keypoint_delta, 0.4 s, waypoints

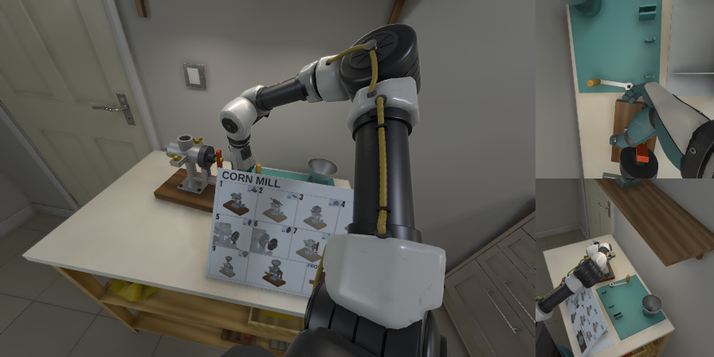R -74 373 575, -42 59 69, 55 77 -32, 77, tips 15 1 124, 23 93 126, 6 93 125, -10 40 66, -21 39 60. Base. Head -52 34. Camera 549, 5 62 78, 100 -8 0

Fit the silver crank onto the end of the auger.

R521508534456543428504510485i500501500m500499500r500500500l501500500 B500500500
